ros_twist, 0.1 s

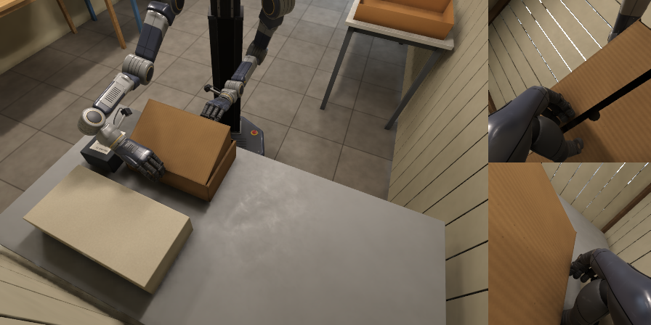R 670 -220 873, 11 24 -97, 40 88 26, 58, tips 15 10 125, 20 82 125, 4 84 125, -12 84 121, -27 87 110. L 479 -59 888, 78 -33 -53, -49 20 -85, 35, tips 15 -22 125, 21 -72 125, 4 -72 125, -12 -71 121, -27 -74 110. Base. Camera 1189 62 1642, -59 3 -81, 0 100 4

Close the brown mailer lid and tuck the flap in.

right_twist: {linear: {x: 0.000, y: 0.000, z: 0.000}, angular: {x: 0.00, y: 0.00, z: 0.00}}
right_gripper: {position: 0.059}
right_thumb: {thumb_x: 0.000, thumb_y: 0.000, thumb_z: 0.000}
right_index: {index_x: 0.000, index_y: 0.000, index_z: 0.000}
right_middle: {middle_x: 0.000, middle_y: 0.000, middle_z: 0.000}
right_ring: {ring_x: 0.000, ring_y: 0.000, ring_z: 0.000}
right_little: {little_x: 0.000, little_y: 0.000, little_z: 0.000}
left_twist: {linear: {x: -0.002, y: -0.007, z: -0.017}, angular: {x: 0.00, y: 0.00, z: 0.00}}
left_gripper: {position: 0.035}
left_thumb: {thumb_x: 0.000, thumb_y: 0.000, thumb_z: 0.000}
left_index: {index_x: 0.000, index_y: 0.000, index_z: 0.000}
left_middle: {middle_x: 0.000, middle_y: 0.000, middle_z: 0.000}
left_ring: {ring_x: 0.000, ring_y: 0.000, ring_z: 0.000}
left_little: {little_x: 0.000, little_y: 0.000, little_z: 0.000}
cmd_vel: {linear: {x: 0.000, y: 0.000}, angular: {z: 0.00}}
